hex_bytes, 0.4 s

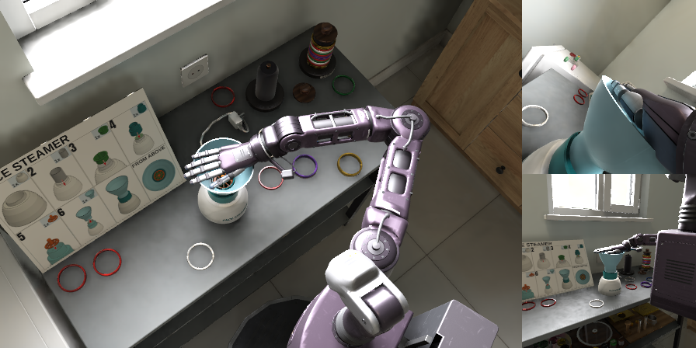R -20 1130 481, -42 90 -12, -85 -44 -31, 26, tips 45 88 62, 22 123 78, 4 131 83, -15 124 79, -34 106 68. Base. Camera 1306, 6 91 40, 100 -7 0

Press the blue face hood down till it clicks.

7DA9445AB800800800B3C8117F78078007E681A7FF7EB81C7FF7FD80C8037E6824800800800
